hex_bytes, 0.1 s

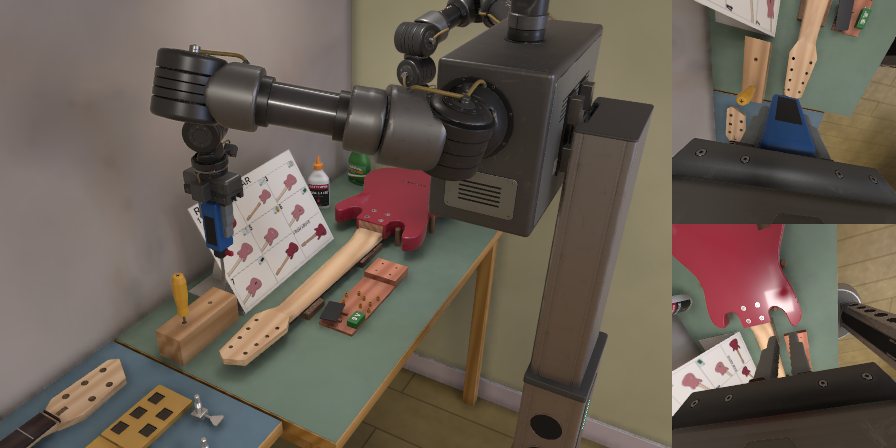R 191 657 1541, 0 100 0, 86 0 -52, 16. L -242 633 1108, 1 100 0, 85 -1 -53, 42. Base. Camera 951, -1 49 87, 100 1 0

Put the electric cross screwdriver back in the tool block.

800800800800800800DD286172F83B807804801B55800800800
